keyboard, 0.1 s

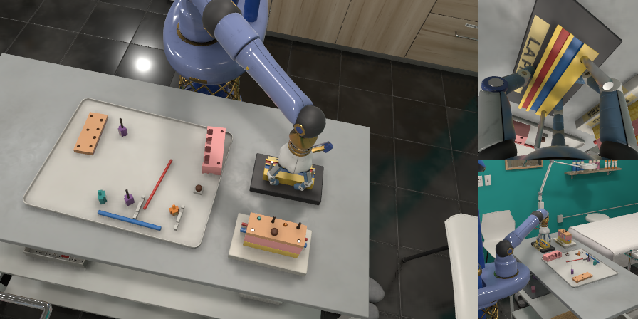R 226 964 587, 0 100 1, -17 1 -99, 60, tips 0 -47 147, 27 18 146, -30 18 146. Base. Camera 1805, 8 83 55, 100 -9 0

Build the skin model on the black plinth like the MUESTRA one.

> z29 thumb -1 -15 1 index 14 9 1 middle -13 9 1
